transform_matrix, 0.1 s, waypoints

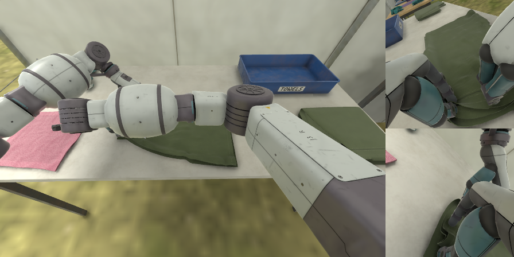R 639 287 27, 9 -15 -98, 100 3 9, 28, tips 21 24 153, 22 92 155, 9 54 93. L 751 259 24, -19 -1 -98, 7 100 -2, 0, tips 23 -53 151, 29 -71 154, 6 -68 153. Base. Head 0 52. Camera 225 -1 536, 62 0 -78, 0 -100 0
right matrix: -0.013 0.996 0.093 0.639 0.989 0.027 -0.147 0.287 -0.149 0.090 -0.985 0.027; gripper: 0.028; thumb: 0.021 0.024 0.153; index: 0.022 0.092 0.155; middle: 0.009 0.054 0.093
left matrix: -0.979 0.075 -0.188 0.751 0.077 0.997 -0.008 0.259 0.187 -0.022 -0.982 0.024; gripper: 0.000; thumb: 0.023 -0.053 0.151; index: 0.029 -0.071 0.154; middle: 0.006 -0.068 0.153
base: 0.000 0.000 0.000
head: -0.001 0.901

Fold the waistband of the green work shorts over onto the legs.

right matrix: -0.015 0.996 0.087 0.638 1.000 0.016 -0.008 0.286 -0.009 0.087 -0.996 0.022; gripper: 0.029; thumb: 0.022 0.025 0.153; index: 0.022 0.091 0.155; middle: 0.009 0.054 0.092
left matrix: -0.978 0.072 -0.194 0.751 0.075 0.997 -0.008 0.260 0.193 -0.022 -0.981 0.019; thumb: 0.024 -0.070 0.144; index: 0.029 -0.057 0.148; middle: 0.006 -0.064 0.151
base: 0.000 -0.001 0.000
head: -0.018 0.901
